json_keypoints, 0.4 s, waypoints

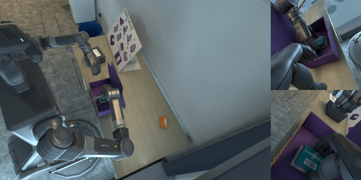R 352 50 822, 0 0 -100, 17 98 0, 62, tips 15 6 125, 21 83 126, 4 82 125, -13 82 121, -28 80 110. L 339 225 915, 0 0 -100, -8 100 0, 67, tips 15 -6 124, 21 -88 125, 4 -88 126, -12 -89 122, -27 -89 109. Base. Camera 111 -446 1862, 37 36 -86, 84 -53 14
{"right": {"points": [351.9, 50.4, 942.0, 344.6, 10.3, 822.0, 358.8, 90.6, 822.1], "thumb": [15.1, 6.2, 124.7], "index": [21.3, 83.0, 125.6], "middle": [4.0, 82.5, 125.4], "ring": [-12.6, 81.9, 121.3], "little": [-27.5, 80.0, 109.6]}, "left": {"points": [338.4, 225.0, 1035.1, 334.9, 268.2, 915.0, 342.1, 181.4, 915.1], "thumb": [14.8, -5.7, 124.4], "index": [21.2, -87.8, 125.4], "middle": [4.0, -87.7, 125.5], "ring": [-12.4, -88.7, 122.0], "little": [-26.9, -88.7, 109.3]}, "base": [0.0, 0.0, 0.000]}

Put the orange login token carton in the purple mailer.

{"right": {"points": [352.7, 50.3, 952.3, 345.2, 9.0, 832.2, 359.9, 92.0, 832.3], "thumb": [15.1, 7.2, 124.7], "index": [21.3, 86.4, 125.6], "middle": [4.0, 85.9, 125.4], "ring": [-12.6, 86.1, 121.2], "little": [-27.5, 88.2, 109.4]}, "left": {"points": [338.5, 224.6, 1035.1, 335.0, 267.8, 915.1, 342.2, 181.3, 915.1], "thumb": [15.5, -5.2, 124.4], "index": [21.1, -88.0, 125.4], "middle": [4.1, -87.5, 125.5], "ring": [-12.3, -88.9, 122.0], "little": [-27.2, -90.2, 109.3]}}
